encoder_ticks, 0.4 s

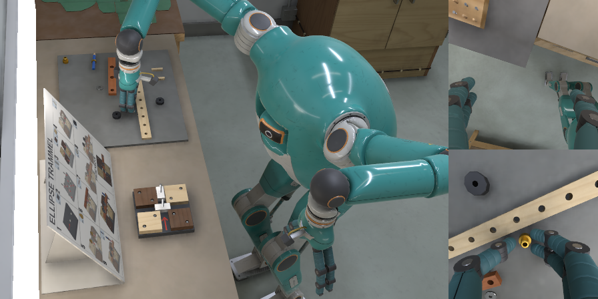R joints 118 94 -95 120 99 -75 -4, 440 -314 29, 0 0 -100, 60 80 0, 19, tips 0 -19 145, 12 18 147, -12 18 147. L joints 67 133 -30 106 -52 94 -78, 353 463 238, 0 0 -100, 0 -100 0, 126, tips 0 75 145, 12 -74 147, -12 -74 147. Torso joints 376. Base. Camera 929 986 1339, -37 -57 -73, -89 46 9
3389,3118,967,3415,3172,1191,2006,19,0,-19,145,12,18,147,-12,18,147,2814,3559,1708,3258,1451,3123,1162,126,0,75,145,12,-74,147,-12,-74,147,376,0,0,2048

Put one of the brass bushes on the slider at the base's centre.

3390,3118,968,3416,3172,1191,2006,8,0,-14,146,12,12,147,-12,13,147,2814,3559,1708,3258,1451,3123,1162,126,0,75,145,12,-74,147,-12,-74,147,375,0,0,2048
